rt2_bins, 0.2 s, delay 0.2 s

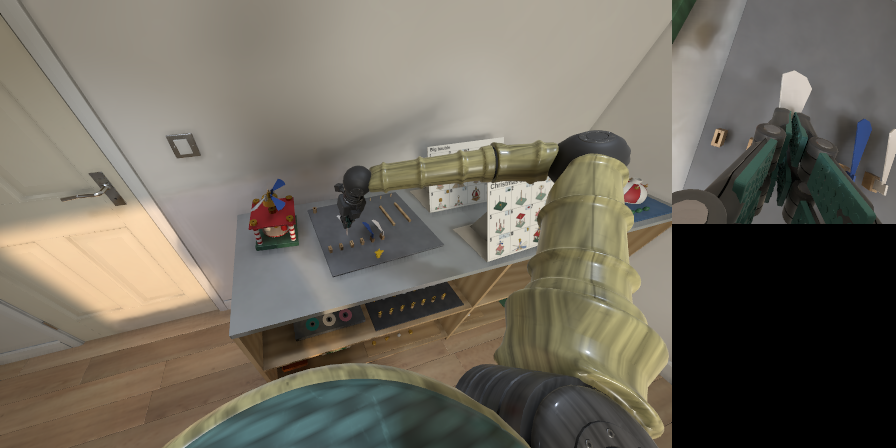R 705 -287 928, 34 -1 -94, -1 -100 0, 2. Base. Head -21 42. Camera 128 -31 1489, 69 -26 -68, -35 -94 0

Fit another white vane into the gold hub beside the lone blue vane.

0 147 153 149 127 129 137 254 128 128 128 128 128
